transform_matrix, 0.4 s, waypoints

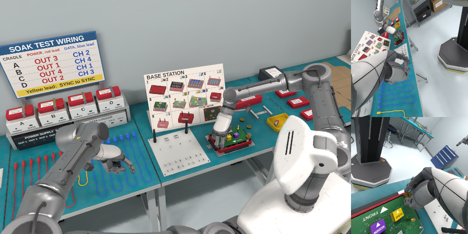R 553 -215 54, 0 -1 -100, -44 90 -1, 15, tips 16 33 134, 26 64 136, 7 64 135, -11 46 61. L 512 322 231, 0 14 -99, -6 99 14, 0, tips 27 -85 102, 31 -119 131, 6 -44 70, -11 -41 63. Base. Camera -113 455 998, 65 -40 -65, -54 -84 -1
right matrix: -0.897 -0.441 -0.004 0.553 -0.441 0.897 -0.013 -0.215 0.009 -0.010 -1.000 0.054; gripper: 0.015; thumb: 0.016 0.033 0.134; index: 0.026 0.064 0.136; middle: 0.007 0.064 0.135; ring: -0.011 0.046 0.061
left matrix: -0.998 -0.065 0.001 0.512 -0.064 0.988 0.143 0.322 -0.010 0.143 -0.990 0.231; gripper: 0.000; thumb: 0.027 -0.085 0.102; index: 0.031 -0.119 0.131; middle: 0.006 -0.044 0.070; ring: -0.011 -0.041 0.063
base: 0.000 0.000 0.000

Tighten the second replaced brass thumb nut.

right matrix: -0.958 0.285 0.004 0.553 0.285 0.958 -0.007 -0.218 -0.006 -0.006 -1.000 0.053; gripper: 0.000; thumb: 0.017 0.045 0.131; index: 0.024 0.055 0.133; middle: 0.007 0.058 0.133; ring: -0.011 0.046 0.060
left matrix: -0.998 -0.065 0.001 0.512 -0.064 0.988 0.143 0.322 -0.011 0.143 -0.990 0.231; thumb: 0.027 -0.085 0.103; middle: 0.006 -0.043 0.070; ring: -0.010 -0.040 0.064
